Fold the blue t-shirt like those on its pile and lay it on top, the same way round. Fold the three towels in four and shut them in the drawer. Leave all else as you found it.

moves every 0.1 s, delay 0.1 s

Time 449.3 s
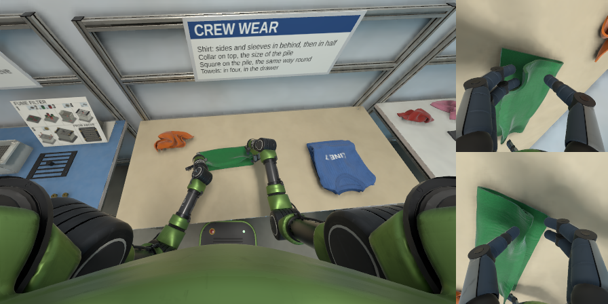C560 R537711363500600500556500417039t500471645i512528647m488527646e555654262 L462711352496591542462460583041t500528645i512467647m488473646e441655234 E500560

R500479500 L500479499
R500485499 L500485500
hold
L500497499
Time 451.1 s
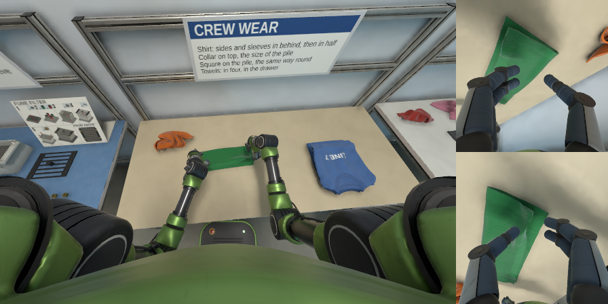C560 R537704363500600500556500417039t500471645i512528647m488527646e555654262 L464701355516587547435474571039t500528645i512472647m488473646e442655233 E500560

L502491505502490485500
L502490505502489484500
L501490505502489484500
L500489505502489483500
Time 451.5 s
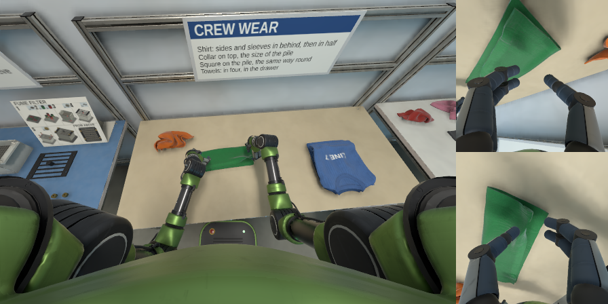C560 R537704363500600500556500417039t500471645i512528647m488527646e555654262 L465698357525582551423485562039t500528645i512472647m488473646e443655234 E500560

L500488506502489483500
L500487506503488483500
L499487507503488483500
L498487506503487483500
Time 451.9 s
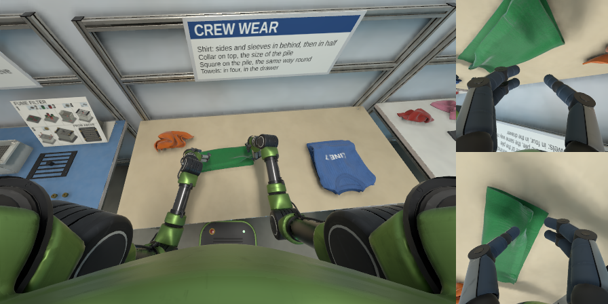C560 R537704363500600500556500417039t500471645i512528647m488527646e555654262 L465694359534575557414500551039t500528645i512472647m488473646e443655234 E500560

L498486507502487482500
L497485507502487482500
L496484507503487481500
L495484507503487481500
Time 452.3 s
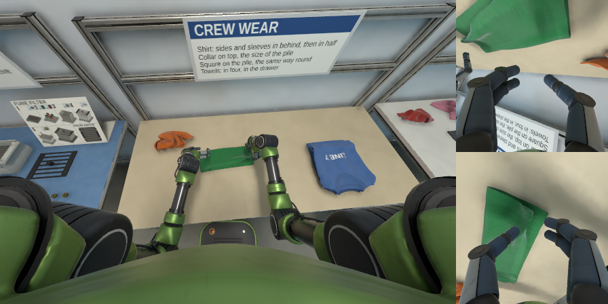C560 R537704363500600500556500417039t500471645i512528647m488527646e555654262 L464689362539566564409517538039t500528645i512472647m488473646e444655234 E500560

L494484507503486481500
L493483507503486481500
L492483507503486481500
L491483507502486481500
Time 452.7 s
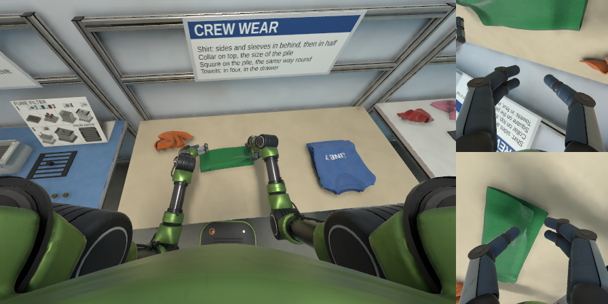C560 R537704363500600500556500417039t500471645i512528647m488527646e555654262 L462684365542554573410536525039t500528645i512472647m488473646e444655234 E500560

L490483507502485481500
L489483507502485481500
L488482506503485481500
L488483506503485480500
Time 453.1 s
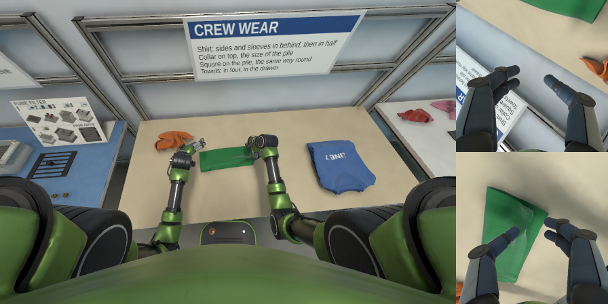C560 R537704363500600500556500417039t500471645i512528647m488527646e555654262 L459678368539543581417555511039t500528645i512472647m488473646e445655235 E500560

L487483505503485480500
L486483505502485480500
L485483505502485480500
L484484504502485480500
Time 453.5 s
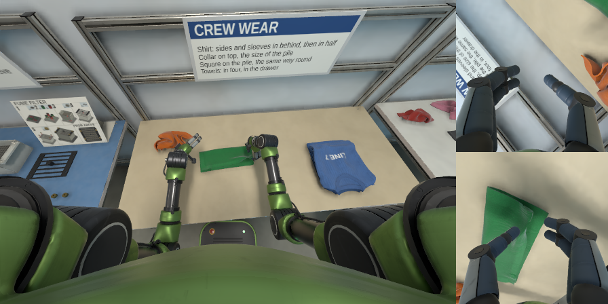C560 R537704363500600500556500417039t500471645i512528647m488527646e555654262 L454672370533533588431572500039t500528645i512472647m488473646e445655235 E500560

L483484504502485480500
L482485503502484480500
L482485503502484480500
L482486502502484480500
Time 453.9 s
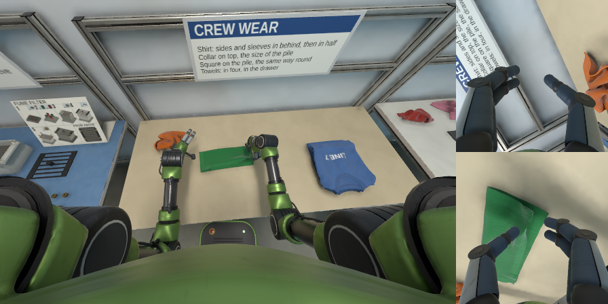C560 R537704363500600500556500417039t500471645i512528647m488527646e555654262 L448667372524524594450586491039t500528645i512472647m488473646e446655236 E500560

L481487501502485480500
L481487500502485480500
L482489499501486481500
L487492499501490487500
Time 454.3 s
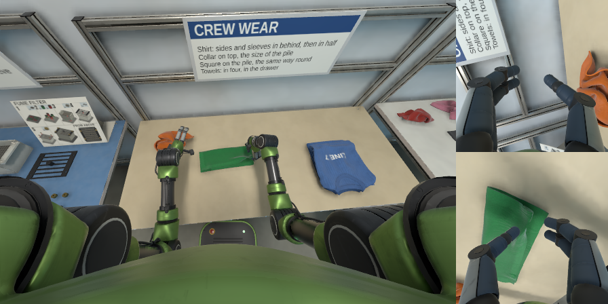C560 R537704363500600500556500417039t500471645i512528647m488527646e555654262 L442663372511518598473595486039t500528645i512472647m488473646e446655236 E500560

L493495499500494493500
hold
hold
hold
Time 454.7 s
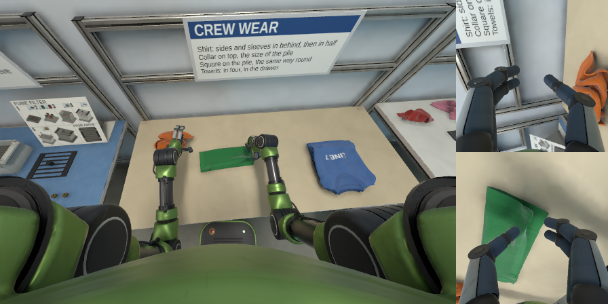C560 R537704363500600500556500417039t500471645i512528647m488527646e555654262 L439661372506517598483597484039t500528645i512472647m488473646e447655237 E500560

hold
Rt500496500i500504500m500504500 L494496498501496494500
L488494498501491487500
L483492497501487482500
L482492497501485481500
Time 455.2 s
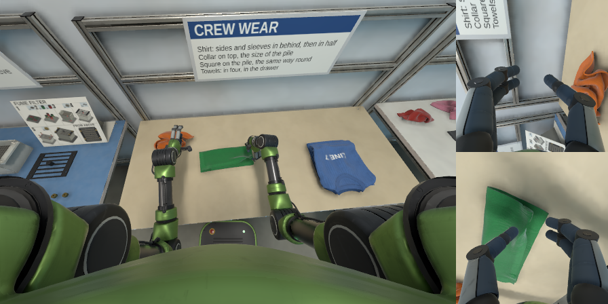C560 R537704363500600500556500417044t500469645i512530647m488530646e555654262 L438660372503516599489598484039t500528645i512472647m488473646e447655237 E500560

L482492496500485481500
L482493495500486480500
L483494495500486480500
L483495494500486481500
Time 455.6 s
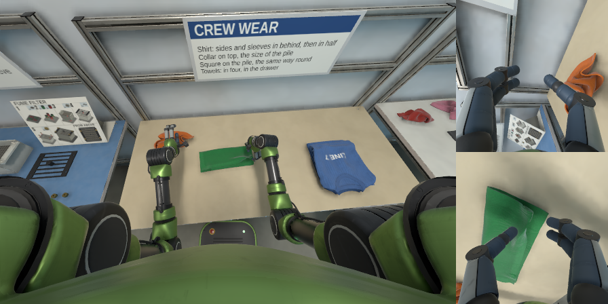C560 R537704363500600500556500417047t500467645i512531647m488531646e555654262 L430658371489517598517597485039t500528645i512472647m488473646e447655237 E500560

L484495494500486481500
L484496493500487481500
L485496493499487481500
L486497492499487482500
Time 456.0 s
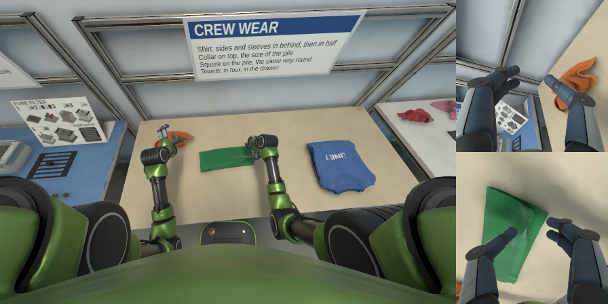C560 R537704363500600500556500417047t500467645i512531647m488531646e555654262 L425657369478521595540591489039t500528645i512472647m488473646e447655238 E500560

L487498492499487482500
L488498491499488482500
R499499500500499500500 L489499491499488482500
R497498500500498500500 L490499491499488482500
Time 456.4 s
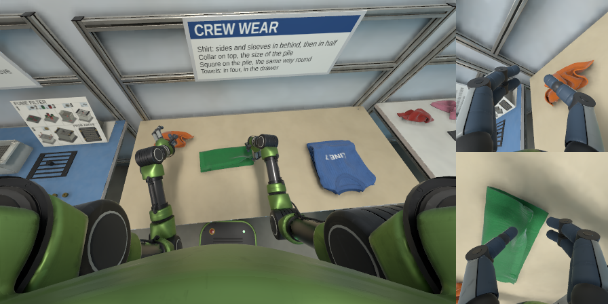C560 R537704363500600500556500417047t500467645i512531647m488531646e555654262 L420656367469528591559580495039t500528645i512472647m488473646e448655238 E500560

R494497500500495500500 L491499491498489483500
R492497500500493500500 L491499491498489483500
R490496501500491500500 L492500490498490483500
R488496501500489500500 L493500490498490483500
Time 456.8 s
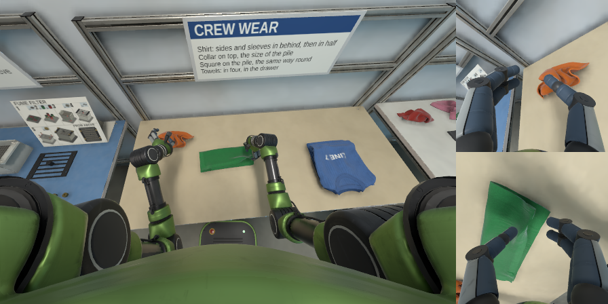C560 R535703363500600500560500420047t500467645i512531647m488531646e554654263 L417657364464537586574567502039t500528645i512472647m488473646e448655239 E500560

R485496501500486500500 L494500490498490484500
R483496501500484500500 L496499490498490484500
R480496501500483500500 L496500490498491484500
R479497502500482500500 L497500490498491484500
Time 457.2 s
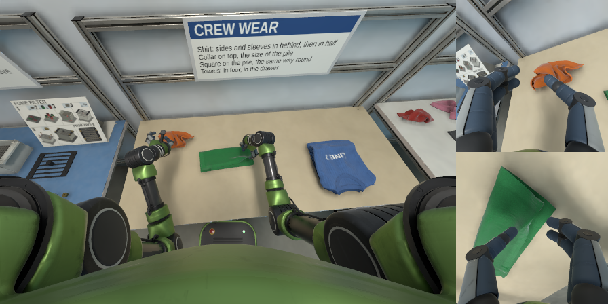C560 R530702364500600500572500431047t500467645i512531647m488531646e554654266 L415657361462546581585552510039t500528645i512472647m488473646e448655239 E500560

R478498502500482500500 L498500490498492485500
R478498502500481500500 L498500490497492485500
R478498502500481500500 L499500490497492486500
R478499501500481500500 L499499491497492486500
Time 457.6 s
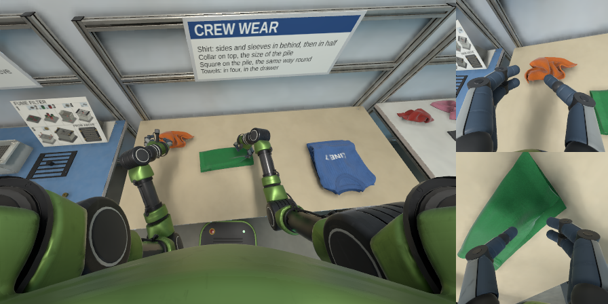C560 R523702365501600500585499448047t500467645i512531647m488531646e552652270 L414657358464555576591536517039t500528645i512472647m488473646e448655239 E500560

R478499502500482500500 L500499490498493486500
R478501501500482500500 L500499490498493487500
R478502502500481501500 L502500490497494487500
R477504502500481501500 L502499491497494487500
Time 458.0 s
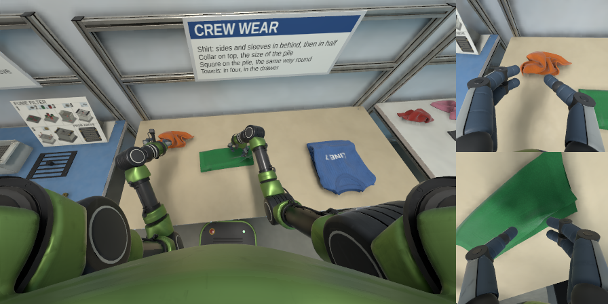C560 R515702366501600500594499467047t500467645i512531647m488531646e550651275 L414658355467562571594523524039t500528645i512472647m488473646e449655240 E500560

R477505502500481501500 L502499491497494488500
R477507502500482500500 L502499491497494488500
R478508502500482500500 L503499491497494489500
R478509501500482500500 L503498491498495489500
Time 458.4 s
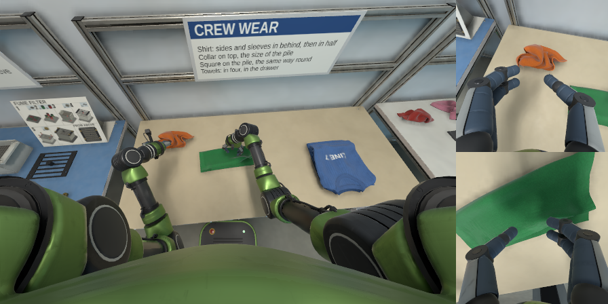C560 R508704367500600500599500488047t500467645i512531647m488531646e547649280 L415658352472569566595510530039t500528645i512472647m488473646e449656240 E500560

R480509501500484500500 L503498491498495489500
R482509501500485500500 L504498491497496489500
R485507501500488500500 L504498491497496490500
R488506501500490500500 L504498492497496490500
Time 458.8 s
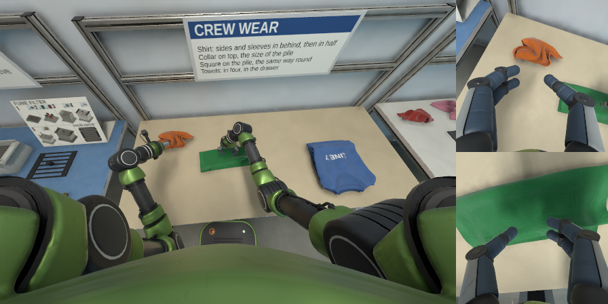C560 R501707367501600500600499506047t500467645i512531647m488531646e544646285 L416658349477574563594499535039t500528645i512472647m488473646e449655240 E500560

R491504500500493501500 L504498492498496491500
R494503499500495501500 L504498492498497491500
R497502499 L503498494498498494500
hold
